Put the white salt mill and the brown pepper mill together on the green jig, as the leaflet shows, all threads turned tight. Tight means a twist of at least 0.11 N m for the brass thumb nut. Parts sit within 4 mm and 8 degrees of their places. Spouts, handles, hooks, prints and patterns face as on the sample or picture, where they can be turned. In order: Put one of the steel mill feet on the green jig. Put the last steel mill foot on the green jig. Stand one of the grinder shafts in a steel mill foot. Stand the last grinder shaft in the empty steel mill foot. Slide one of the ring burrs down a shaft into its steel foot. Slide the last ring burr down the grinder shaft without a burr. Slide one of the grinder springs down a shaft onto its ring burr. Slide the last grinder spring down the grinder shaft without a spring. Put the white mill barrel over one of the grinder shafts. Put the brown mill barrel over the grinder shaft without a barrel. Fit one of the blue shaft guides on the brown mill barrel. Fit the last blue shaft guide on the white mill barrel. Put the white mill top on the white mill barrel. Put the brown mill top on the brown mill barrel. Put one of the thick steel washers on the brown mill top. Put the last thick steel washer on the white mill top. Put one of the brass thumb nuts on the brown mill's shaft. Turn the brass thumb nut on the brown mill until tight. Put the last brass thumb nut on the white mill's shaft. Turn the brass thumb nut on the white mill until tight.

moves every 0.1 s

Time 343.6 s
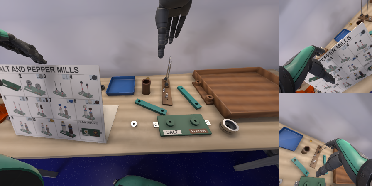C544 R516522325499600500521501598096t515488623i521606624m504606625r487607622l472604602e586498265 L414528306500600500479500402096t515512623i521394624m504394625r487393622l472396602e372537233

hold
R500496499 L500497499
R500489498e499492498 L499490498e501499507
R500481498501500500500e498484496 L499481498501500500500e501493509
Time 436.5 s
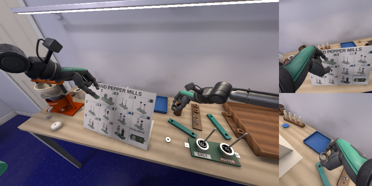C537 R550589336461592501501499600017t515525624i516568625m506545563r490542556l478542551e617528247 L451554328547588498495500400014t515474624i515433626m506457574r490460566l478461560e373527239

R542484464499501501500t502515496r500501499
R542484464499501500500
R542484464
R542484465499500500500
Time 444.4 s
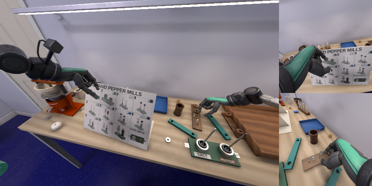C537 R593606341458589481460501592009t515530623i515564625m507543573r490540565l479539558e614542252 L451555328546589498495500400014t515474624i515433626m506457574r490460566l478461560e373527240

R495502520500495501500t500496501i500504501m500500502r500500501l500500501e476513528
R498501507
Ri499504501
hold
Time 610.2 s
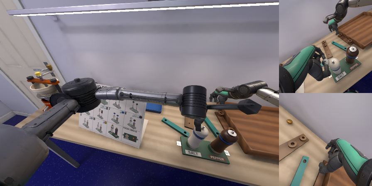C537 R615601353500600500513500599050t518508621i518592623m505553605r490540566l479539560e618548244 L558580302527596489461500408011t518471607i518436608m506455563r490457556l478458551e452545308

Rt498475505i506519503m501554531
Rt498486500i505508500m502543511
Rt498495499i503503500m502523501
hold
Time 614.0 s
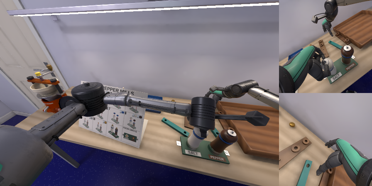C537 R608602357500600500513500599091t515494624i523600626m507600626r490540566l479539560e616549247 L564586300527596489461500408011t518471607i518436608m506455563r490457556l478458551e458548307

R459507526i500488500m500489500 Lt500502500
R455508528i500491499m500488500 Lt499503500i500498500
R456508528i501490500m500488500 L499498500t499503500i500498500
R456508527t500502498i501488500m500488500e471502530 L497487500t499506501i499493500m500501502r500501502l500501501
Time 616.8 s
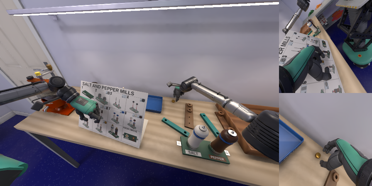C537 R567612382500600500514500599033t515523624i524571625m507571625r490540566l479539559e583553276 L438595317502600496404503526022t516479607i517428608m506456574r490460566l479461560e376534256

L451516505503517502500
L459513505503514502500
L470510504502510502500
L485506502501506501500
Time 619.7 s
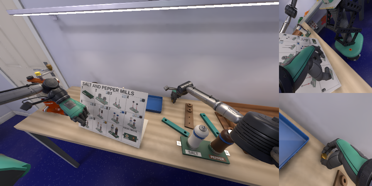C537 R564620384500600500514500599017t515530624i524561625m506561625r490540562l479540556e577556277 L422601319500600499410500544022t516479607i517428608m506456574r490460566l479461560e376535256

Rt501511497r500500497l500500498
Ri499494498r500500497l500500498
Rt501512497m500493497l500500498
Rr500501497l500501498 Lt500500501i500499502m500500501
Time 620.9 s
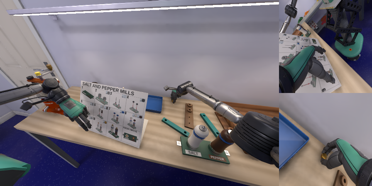C537 R564620384500600500514500599016t515530624i524560625m507561625r490543556l478542551e577556277 L422601319500600499410500544096t515512623i524394624m507394625r490460566l479461560e376535256

hold
hold
Rt500513496
hold
hold
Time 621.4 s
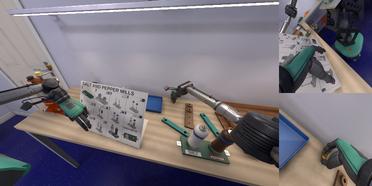C537 R564620384500600500514500599016t515530624i524560625m507561625r490543556l478542551e577556277 L422601319500600499410500544096t515513623i524394624m507393625r490460566l479461560e376535256

Rt501514496
Ri498494498m499492496
hold
hold
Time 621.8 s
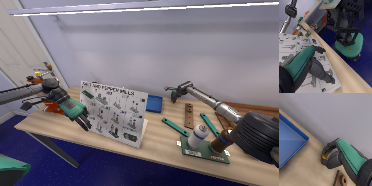C537 R564620384500600500514500599016t515530624i523561625m506561625r490543556l478542551e577556277 L422601319500600499410500544096t515513623i524394624m507393625r490460566l479461560e376535256

Rt501515496i499493498m500492497
hold
hold
hold
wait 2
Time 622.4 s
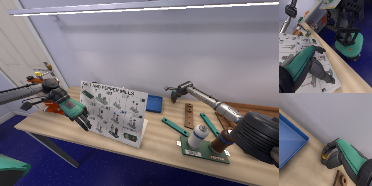C537 R564620384500600500514500599016t515530624i524560625m506561625r490543556l478542551e577556277 L422601319500600499410500544096t515513623i524394624m507393625r490460566l479461560e376535256

hold
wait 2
R502487495 L504486499t500489501i500510501m500506500
R506474490 L509472498t500483501i500515501m500512500
R513467479501499500500 L513459497t500484501i500514500m500513500
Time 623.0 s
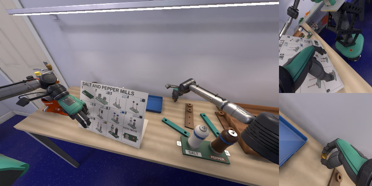C537 R565613381500600500513500599016t515530624i524560625m506561625r490543556l478542551e583555275 L424593318500600499410500544080t515500624i524407625m507402625r490460566l479461560e376534255

R518466467e550489474 L515452496t500486500i500512500m500513500
R521468460500498501500e550488469 L516449496t500487500i500513500m500512500
R522469459499498501500e544488467 L516449497t500488500i500513500m500512500
R521472459499498501500e539489466 L516451497500500500500t500489500i500512500m500512500
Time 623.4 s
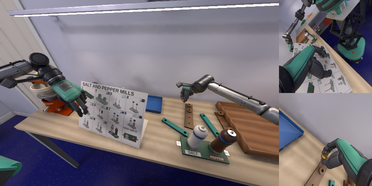C537 R574600365500600501511499599016t515530624i524560625m506561625r490543556l478542551e603551263 L431572317500600500410500544050t515485624i524422625m507418625r490460566l479461560e375533256

R520472461499498500500 L515452498t500491500i500505500m500512500
R517477467499498500500 L512460498t500498500i500505500m500506500
R513482476 L508471498t500498500m500505500
R507490487 L504485499t500501500i500501500m500501500
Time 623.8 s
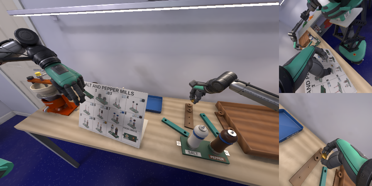C537 R580591352500600501509499600016t515530624i524560625m506561625r490543556l478542551e614547251 L435556316500600500410500544037t515479624i524428625m507427625r490460566l479461560e377533261

Lt500494499i499502499m500503499r500500499l500500499
Lt500501500i500499500m499500500r500500501l500500499
L500501500t500496500i500502500m500503500r500500499
Lt500501501i500500501m500501501r500500501l500500501
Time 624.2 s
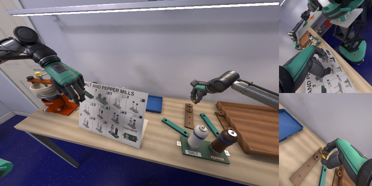C537 R581591352500600500509500600016t515530624i524560625m506561625r490543556l478542551e615546250 L435556316500600500410500544033t515477624i524429625m506429625r490460566l479461559e377533261

Lt500496500i500501500m500501500r500500499l501500500
Lt500501500r500500501l500500501
hold
Li500499500
hold
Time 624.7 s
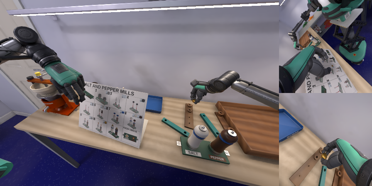C537 R581591352500600500509500600016t515530624i524560625m506561625r490543556l478542551e615546250 L435556316500600500410500544033t515477624i524429625m506429625r490460567l479461560e377533261

hold
Lr500500499 B500503496
B499511486
B498523471
B497534457
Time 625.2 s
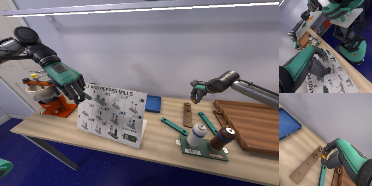C537 R580591352500600500509500600016t515530624i524560625m506561625r490543556l478542551e614546250 L435556316499600500410499544033t515477624i524429625m506429625r490460566l478461560e375533261

B497541447
B497545441
B498546440
B498543445
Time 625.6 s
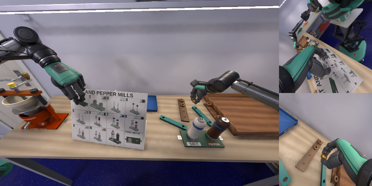C537 R581591352500600501509499600016t515530624i524560625m506561625r490543556l478542551e616547250 L435556316500600500410500544033t515477624i524429625m506429625r490460566l478461560e378533261

B498535454
B498525466
B499514481
hold
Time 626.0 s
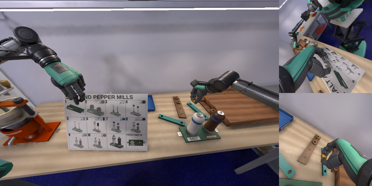C537 R581591352500600500509500600016t515530624i524560625m506561625r490543556l478542551e616546250 L436557316500600500410500544033t515477624i524429625m506429625r490460566l478461560e378533261

hold
hold
hold
hold
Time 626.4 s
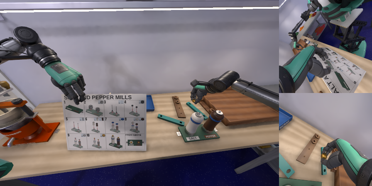C537 R581591352500600500509500600016t515530624i524560625m506561625r490543556l478542551e615546250 L435556316500600500410500544033t515477624i524429625m506429625r490460566l478461560e377533261

R503492492 L486497495
R510485482 L474492490
R516477473 L462490487
R519474467 L454492489
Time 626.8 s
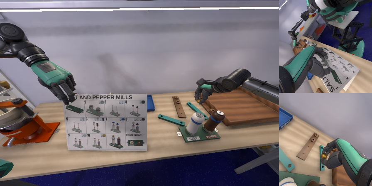C537 R584585345500600501509499600016t515530624i524560625m506561625r490543556l478542551e619544243 L426554313500600500410500544033t515477624i524429625m506429625r490460566l478461560e375531254

R520473465 L450498499
R521475465 L451506510
R522481464 L455513521
R521488465 L461517527
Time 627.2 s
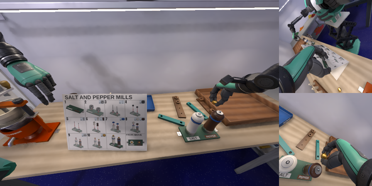C537 R592576332501600501509499600016t515530624i524560625m506561625r490543556l478542551e625540228 L407555315501600500410501544033t515477624i524429625m506429625r490460566l478461560e375530252

R514493475 L475514521
R507497488 L487508512
R503499495 L492506508
R503500496499500500500 L493506508
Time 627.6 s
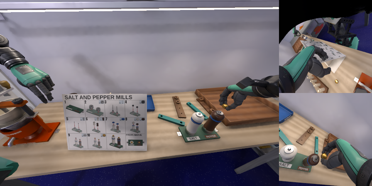C537 R597574323500600501509499600016t515530624i524560625m506561625r490543556l478542551e627538220 L397560323500600500410500544033t515477624i524429625m506429625r490460566l478461560e376532258

R503500496 L493506508
R502500496 L494505507
R502499496 L493505507e502501506
R502499495 L493505507500500499500e502501507
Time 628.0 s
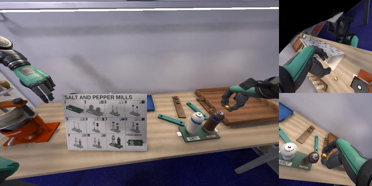C537 R599574321500600500509500600016t515530624i524560625m506561625r490543556l478542551e627538218 L394563326500600500410500544033t515477624i524429625m506429625r490460566l478461560e377533260

R502500495 L493504507e502501507
R502501497 L489508513e505501513
L482515526e511496526
R501499500e501502501 L486524534e516486532
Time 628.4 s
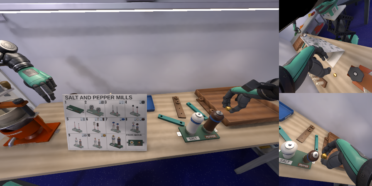C537 R599574320500600500509500600016t515530624i524560625m506561625r490543556l478542551e627538217 L391566331501600500410501544033t515477624i524429625m506429625r490460566l478461560e380533267

Re500499500 L501531534
R500499500 L511539529
L513546520
L511550512
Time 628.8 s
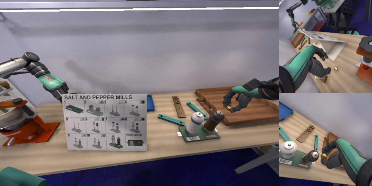C537 R599574320500600500509500600016t515530624i524560625m506561625r490543556l478542551e627537216 L392582344500600499410501544033t515477624i524429625m506429625r490460566l478461560e386531278

L510551511
L510551512
Rt500514496m500491496 L510550512
L509544510
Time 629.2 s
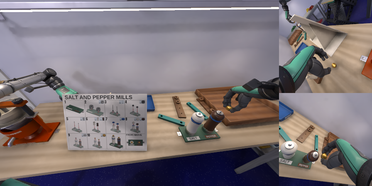C537 R599574320501600500509500600016t515530624i524560625m506561625r490543556l478542551e627537216 L396601349500600499410501544033t515477624i524429625m506429625r490460566l478461560e393538286

L507534507
L505521505
L502509502
hold
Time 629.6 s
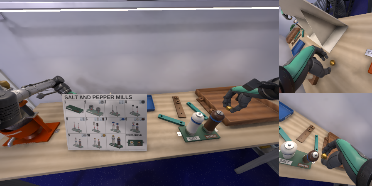C537 R599574320501600500509500600016t514530624i524560625m506561625r490543556l478542551e627537216 L399614352501600500410501544033t515477624i524429625m506429625r490460566l478461560e397544290

hold
hold
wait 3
R501499499
hold
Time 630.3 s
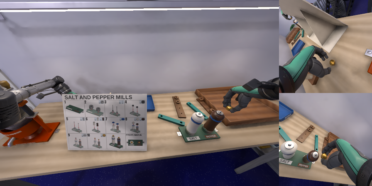C537 R599574320501600500509500600016t514530624i524560625m506561625r490543556l478542551e627537216 L398614352501600500410501544033t515477624i524429625m506429625r490460566l478461560e397543290

hold
hold
R492501501 L500507495500500501500
R484502502 L500514491
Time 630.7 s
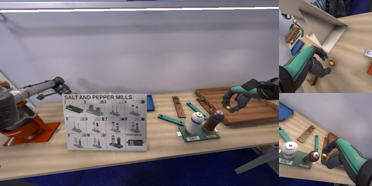C537 R597574320500600500509500600016t514530624i524560625m506561625r490543556l478542551e627537217 L398616350500600500410500544033t515477624i524429625m506429625r490460566l478461560e396544289

R483504502 L499517493
R487504501t502515496 L499514497
R493503501 L500508499
hold
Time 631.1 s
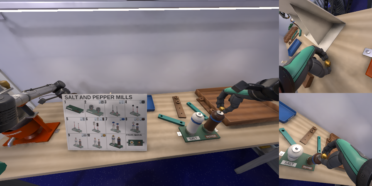C537 R593575321501600500509500600016t515530624i524560625m506561625r490543556l478542551e627538219 L398621349500600500410500544033t515477624i524429625m506429625r490460566l478461560e396545288

hold
Lt500498500i500502500m500502500
Lt500496500i500504500m500504500
hold
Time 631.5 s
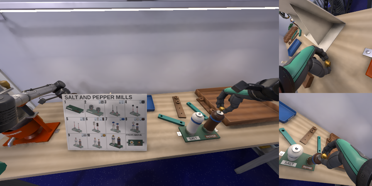C537 R593576321501600500509500600016t515530624i524560625m506561625r490543556l478542551e627538219 L398621349500600500410500544029t515476624i524432625m506432625r490460566l478461560e396545288

Lt500496500i500504500m500504500
Lt500496500i500504500m500504500
Lt500496500i500504500m500504500
Lt500496500i500504500m500504500
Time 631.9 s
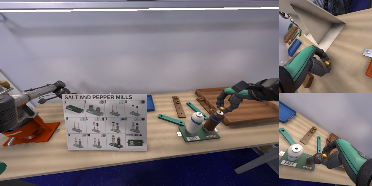C537 R593576321500600500509500600016t515530624i524560625m506561625r490543556l478542551e627538219 L398621349500600500410500544022t515473624i524436625m506436625r490460566l478461560e396545288

Lt500495500i500504500m500504500
Lt500495500i500504500m500504500
Lt500500499i500499500m500504500
Lt500497499i500501500m501500500
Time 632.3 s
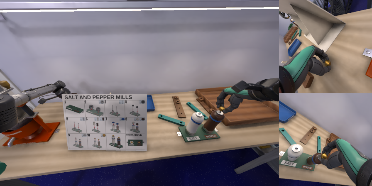C537 R593576321500600500509500600016t515530624i524560625m506561625r490543556l478542551e627538219 L398621349500600500410500544018t515472625i524437625m506440625r490460566l478461560e396545288

Lt500491498i499504499m500502499r500500499l500500499
Lt501486497i499506498m500504498r500500497l501500497
Lt501485496i499507498m499505497
Lt501488497i499506498m500505498r500500497l501499497
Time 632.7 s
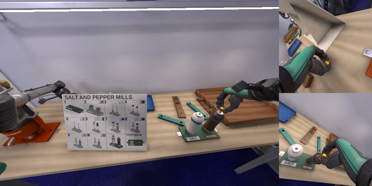C537 R593576321501600500509500600016t515530624i524560625m506561625r490543556l478542551e627538219 L398621349500600500410500544016t515470624i524438625m506440625r490460563l479461557e396545288

Lr500500497l501500497
Lt501488497i499507498l501500498
Lt501486496m499506498r500500497l500500498
Lt501489497i499506498m499504498l500500498
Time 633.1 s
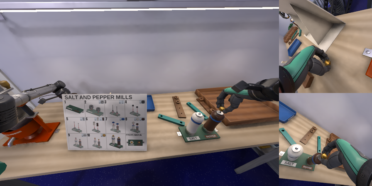C537 R593576321500600500509500600016t515530624i524560625m506561625r490543556l478542551e627538219 L398621349500600500410500544016t515470624i524438625m506440625r490460560l479461554e396545288

R500500500 Lr500499497l500500498
R500502500 Lm500504498l500499498
R500504500
R500505500 Lr499499499l500499499
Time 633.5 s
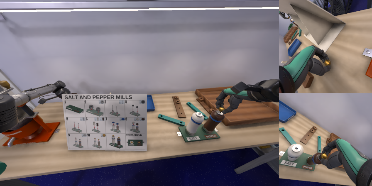C537 R593577321500600500509500600016t515530624i524560625m506561625r490543556l478542551e627538219 L398621349500600500410500544016t515470624i524438625m506440625r490459557l479460552e396545288

R500505500
R500504500
R500504500 Lr500499499l500499499
hold
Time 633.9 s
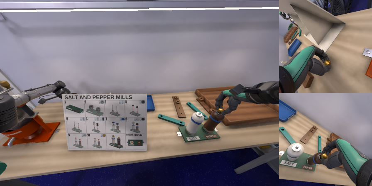C537 R593578321501600500509500600016t515530624i524560625m506561625r490543556l478542551e627539219 L398621349500600500410500544016t515470624i524438625m506440625r490458556l478458551e396545288

R500499500
hold
R500500500
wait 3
R501500500500506500500
